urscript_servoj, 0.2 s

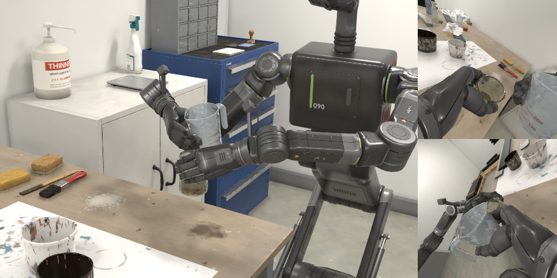R joints 30 33 15 104 94 -89 53, 464 -236 200, -20 96 -20, 95 14 -26, 80, tips 15 0 124, 20 99 126, 3 89 125, -13 92 122, -28 94 107. L joints 82 5 -74 61 108 -39 26, 567 -198 149, -41 -74 -53, -87 49 0, 66, tips 15 -10 125, 20 -92 127, 4 -90 125, -13 -89 121, -27 -90 109. Torso joints 224. Camera 1639 447 658, -82 -46 -33, -50 86 3
servoj([0.5251, 0.5788, 0.2550, 1.8207, 1.6452, -1.5538, 0.9179]) # right
rq_move(43) # right
set_thumb([0.015, 0.000, 0.124]) # right
set_index([0.020, 0.099, 0.126]) # right
set_middle([0.003, 0.089, 0.125]) # right
set_ring([-0.013, 0.092, 0.122]) # right
set_little([-0.028, 0.094, 0.107]) # right
servoj([1.4230, 0.0924, -1.2934, 1.0588, 1.8923, -0.6748, 0.4577]) # left
rq_move(79) # left
set_thumb([0.015, -0.010, 0.125]) # left
set_index([0.020, -0.092, 0.127]) # left
set_middle([0.004, -0.090, 0.125]) # left
set_ring([-0.013, -0.089, 0.121]) # left
set_little([-0.027, -0.090, 0.109]) # left
set_torso([0.224])

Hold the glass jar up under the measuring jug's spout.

servoj([0.6008, 0.5465, 0.1814, 1.8100, 1.6982, -1.6136, 1.0605]) # right
rq_move(82) # right
set_thumb([0.021, 0.049, 0.116]) # right
set_index([0.020, 0.082, 0.129]) # right
set_middle([0.004, 0.077, 0.123]) # right
set_ring([-0.013, 0.089, 0.122]) # right
servoj([1.4223, 0.0876, -1.2878, 1.0512, 1.8985, -0.6860, 0.4455]) # left
rq_move(119) # left
set_thumb([0.017, -0.053, 0.114]) # left
set_index([0.021, -0.077, 0.128]) # left
set_middle([0.004, -0.070, 0.122]) # left
set_ring([-0.013, -0.083, 0.121]) # left
